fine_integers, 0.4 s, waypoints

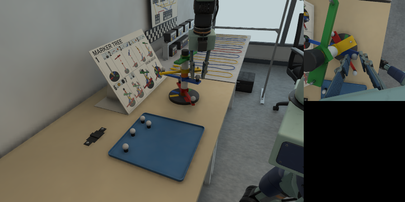R 443 -226 137, 9 -14 -99, -84 -54 0, 31. Base. Camera 97 516 491, 54 -66 -51, -79 -61 -5
44348,-22617,13741,26759,-14649,2321,3136,0,0,0

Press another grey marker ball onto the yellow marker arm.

44289,-22417,14590,26753,-14641,2291,3126,-22,8,0
